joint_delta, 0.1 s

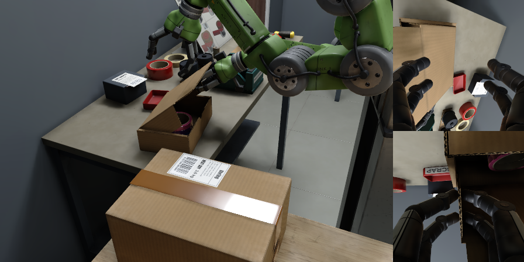R joints -31 -32 13 126 127 67 112, 464 -110 127, 87 -4 -50, 6 100 3, 0, tips 18 -6 145, 18 10 145, -18 10 145, -18 -6 143. L joints -25 -24 84 74 115 139 -36, 503 50 268, 46 -1 -89, 89 -3 46, 81, tips 18 48 147, 18 -48 147, -18 -48 147, -18 48 147. Torso joints 784. Base. Camera 195 967 665, 21 -81 -55, -97 -22 -5

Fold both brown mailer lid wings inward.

R511491506494518481477499t500502499i500500499m500498499r500500499 L492471467551512484518510t500507500i500493500m500492500r500507500 T503 B500500500
